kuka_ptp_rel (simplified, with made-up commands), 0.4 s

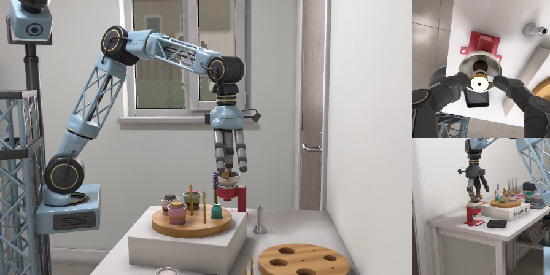R joints -2 23 -53 93 20 73 46, 563 -380 170, 1 1 -100, -18 -98 -1, 36, tips 0 -31 176, 30 125 157, 0 29 178, -30 124 157. Torso joints 303. Camera 222 -1555 417, 23 96 -14, 97 -23 -1

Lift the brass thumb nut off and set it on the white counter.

PTP_REL {A1 -5.54, A2 3.86, A3 -9.61, A4 0.04, A5 5.59, A6 1.70, A7 35.04}
